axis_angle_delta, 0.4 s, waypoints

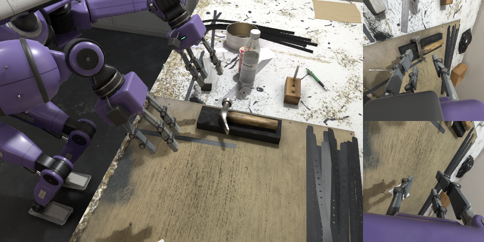R 678 -254 196, 57 3 -82, 80 22 56, 56. L 726 72 168, 57 -12 -81, 82 9 56, 48. Camera 854 -708 740, -19 68 -70, 96 27 0

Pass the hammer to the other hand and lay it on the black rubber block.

done
